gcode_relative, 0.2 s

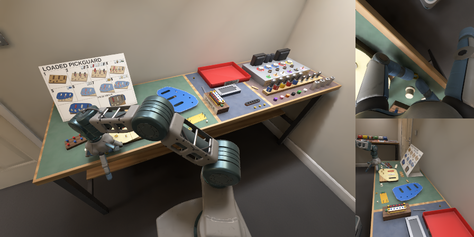R 472 386 -9, 11 2 -99, -13 99 1, 12, tips 0 -15 127, 123 0 139, 0 15 127, -123 0 139. Base. Head -13 47. Camera 18 145 647, 67 -16 -73, -23 -97 0

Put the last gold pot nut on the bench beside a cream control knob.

G91 G1 X0.0 Y0.0 Z0.0 A0.0 B0.0 C0.0 S20.9
M100 (thumb) 0.0 -2.0 0.0
M100 (index) 2.3 0.0 0.2
M100 (middle) 0.0 1.3 0.0
M100 (ring) -1.3 0.0 -0.7
